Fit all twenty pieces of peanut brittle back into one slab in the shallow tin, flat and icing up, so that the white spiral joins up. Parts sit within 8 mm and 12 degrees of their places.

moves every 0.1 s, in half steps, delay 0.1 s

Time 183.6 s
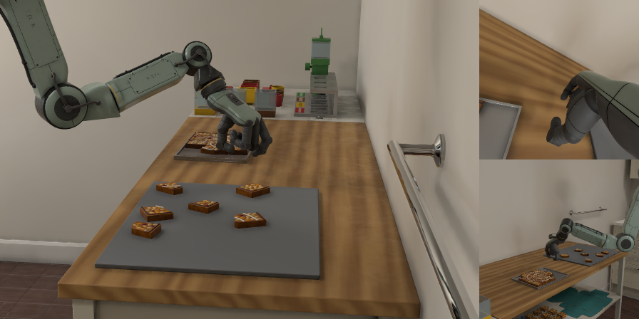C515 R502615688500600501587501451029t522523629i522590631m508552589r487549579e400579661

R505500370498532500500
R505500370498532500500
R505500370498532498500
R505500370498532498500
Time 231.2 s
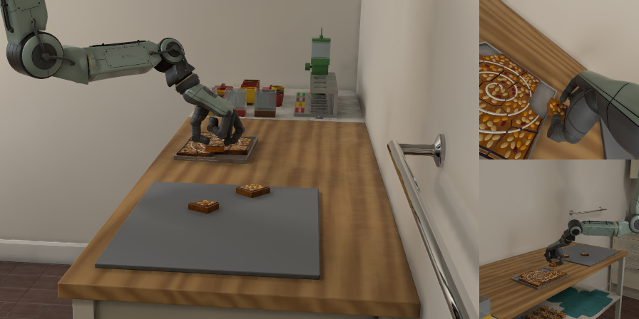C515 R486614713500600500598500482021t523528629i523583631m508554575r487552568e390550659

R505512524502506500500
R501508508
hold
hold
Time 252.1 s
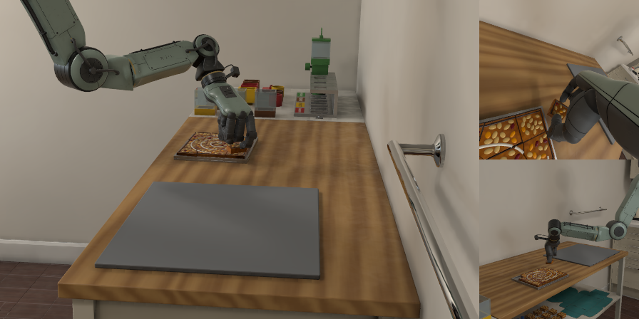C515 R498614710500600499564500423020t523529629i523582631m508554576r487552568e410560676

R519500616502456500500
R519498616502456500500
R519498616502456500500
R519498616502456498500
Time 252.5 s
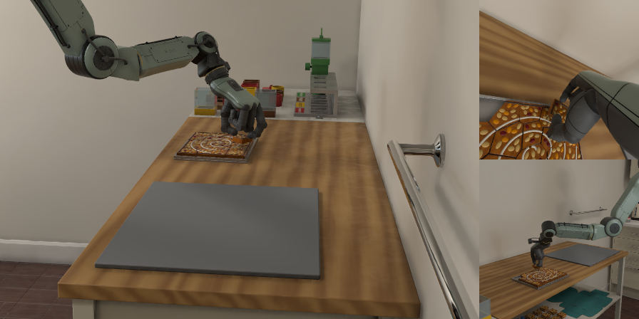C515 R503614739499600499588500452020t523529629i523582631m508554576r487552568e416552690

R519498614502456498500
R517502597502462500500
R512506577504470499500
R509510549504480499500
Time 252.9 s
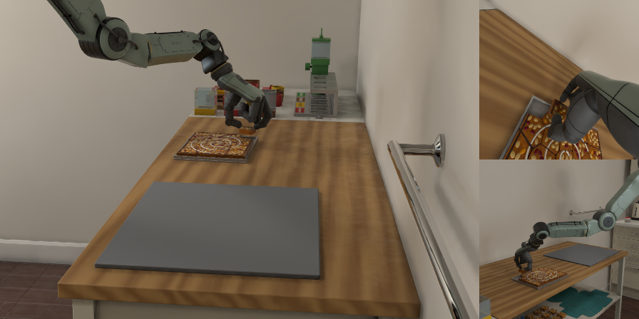C515 R506614760500600498597500477020t523529629i523582631m508554576r487552568e420544699

R506514528502488500500
R504510512
hold
hold
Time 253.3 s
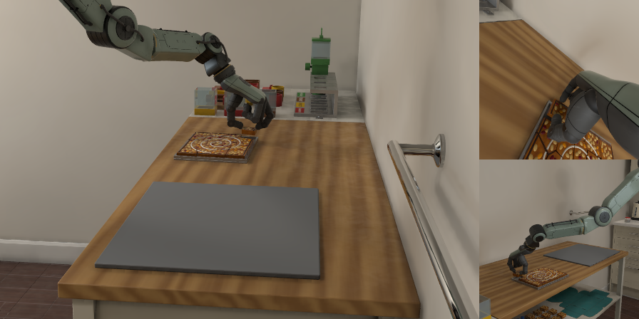C515 R507617768499600499599500488020t523529629i523582631m508554576r487552568e423539703

hold
hold
R500506500502502500500
R500510500502504500500
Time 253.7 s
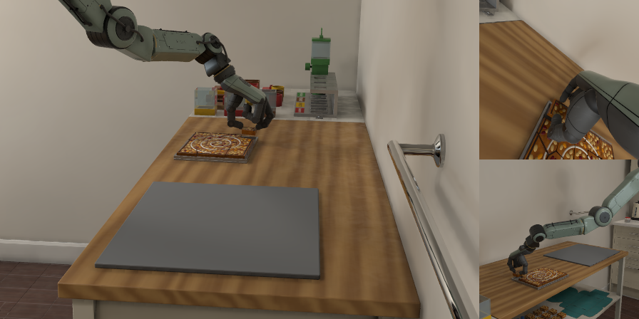C515 R507617768500600500599500487020t523529629i523582631m508554576r487552568e423539703

R500510500
R498508502
R496506499
R496502497
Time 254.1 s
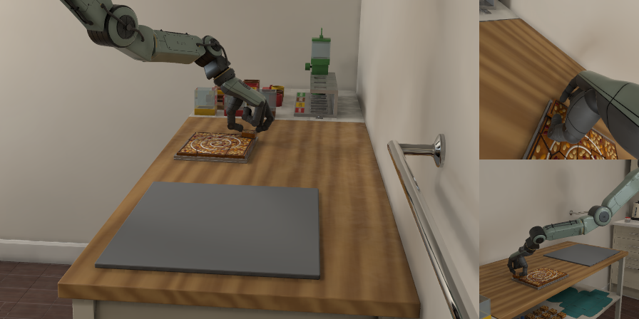C515 R507619768500600500599500486020t523529629i523582631m508554576r487552568e423539704

R496502497
R494504497
R496510499
R500512502
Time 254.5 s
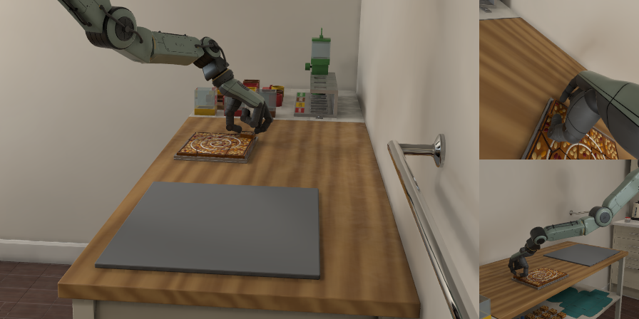C515 R506619767500600501599500486020t523529629i523582631m508554576r487552568e422540703

R502508502
hold
hold
hold
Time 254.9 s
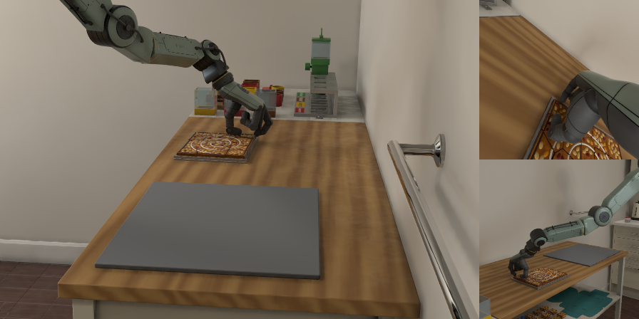C515 R506621767500600501599500486020t523529629i523582631m508554576r487552568e423539704

Rt500503499i501496499
Rt501500500i500499500
Rt500499500i500501500
hold
Rt500498500i500502500
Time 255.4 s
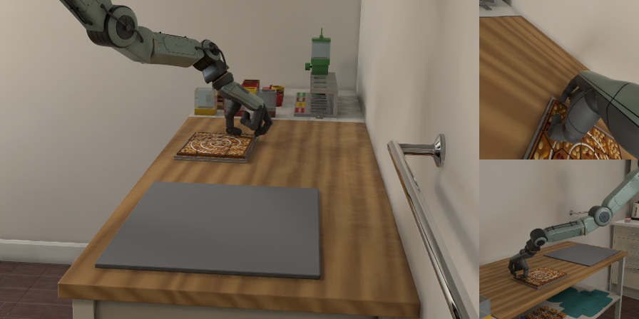C515 R506621767500600500599500486021t523529629i523582631m508554576r487552568e423539704

Rt500499500i500502500m500499505r500498505
Rm500500507r500499506
Ri500501499m500500507r500499506
Rm500500507r500499506
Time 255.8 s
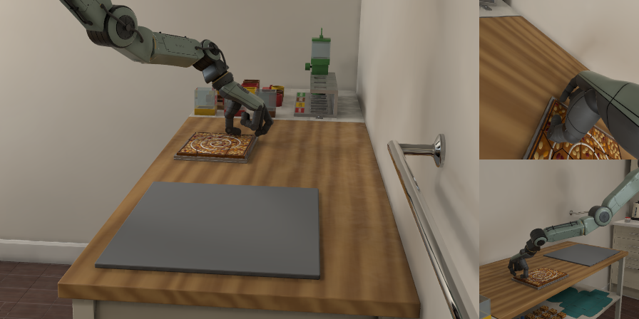C515 R506621767500600501599500486023t523527629i523585631m508554581r487550573e423539704

Rm500499506r500498505
Rm500499505r500499504
R500496500t499497499i499503500
R500490500t498494503i498507503r500500501
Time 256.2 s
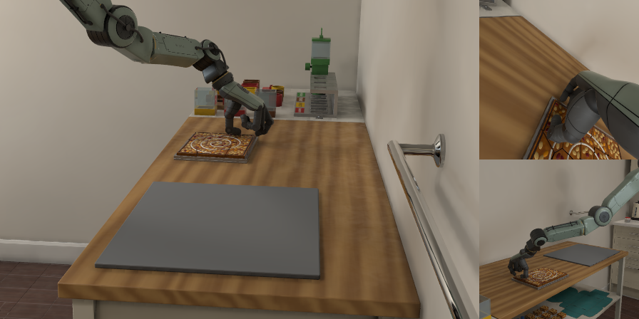C515 R506621767500600501599500486023t523527629i523585630m508553588r487548578e423539704

R500478500t495491509i498509509
R500464500t496490514i498507512
R501452492498498500500t496493511i498507511
R501444480499492504500t500497506i499504506
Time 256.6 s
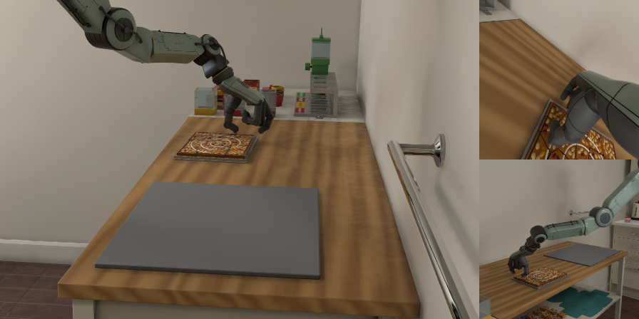C515 R506616767500600501599500486037t519518638i520595639m508553589r487549579e421540702

R504442467499486506500t500500501
R507454443497476510500
R508466422494468515500t501501500
R508476408492462517500t501499501
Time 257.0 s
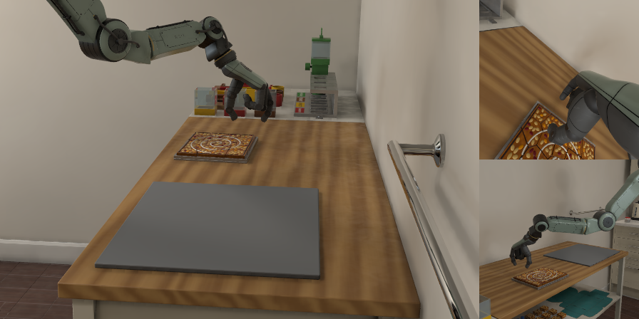C515 R507604757494600498600506500041t518515643i519599645m508553589r487548579e420549691

R509480400492458519500
R509482402492458517500
R509484416492462515500
R505490433491470511500
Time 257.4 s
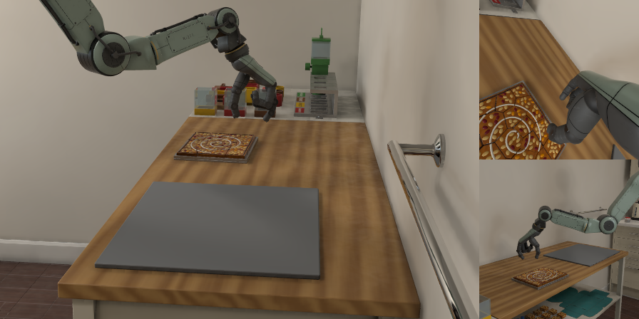C515 R508599739485598490595517527042t519514644i519599645m508553589r487548579e421552681

R504492453493480507500
R502496471495488505500
hold
R502498498
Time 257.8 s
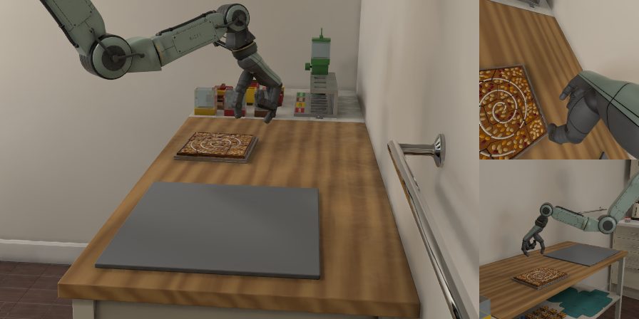C515 R509598727481597482587525542042t519514644i519599645m508553589r487548579e424553677

hold
hold
hold
hold
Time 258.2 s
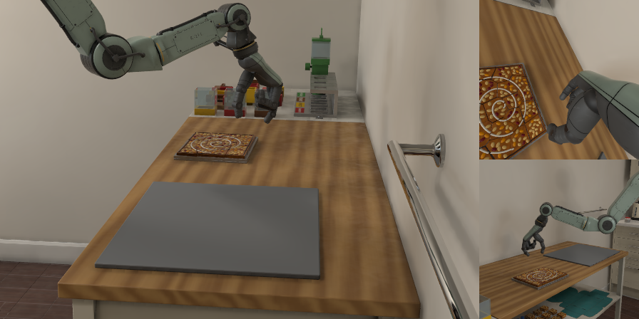C515 R509597727481597482588525541042t519514644i519599645m508553589r487548579e424553677

hold
hold
hold
hold
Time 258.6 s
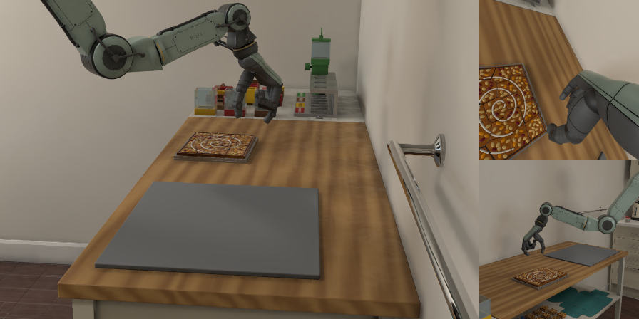C515 R509597727481597482588525541042t519514644i519599645m508553589r487548579e424553677

done
